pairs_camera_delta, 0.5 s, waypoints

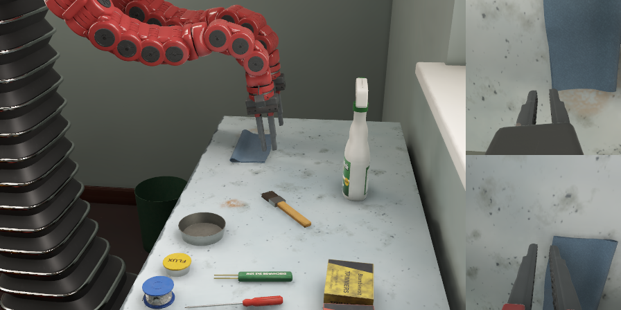R 96 -25 1509, 16 91 38, -97 8 22, 16. L 127 -98 1666, 17 91 38, -97 9 22, 16. Camera 1526, -2 -91 -41

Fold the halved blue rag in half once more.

R: position x=-21 y=+3 z=+14 rotation rx=+0.6 ry=-1.3 rz=+3.5 grip=+19 | L: position x=-7 y=-6 z=+9 rotation rx=-0.2 ry=+0.6 rz=-1.3 grip=+3
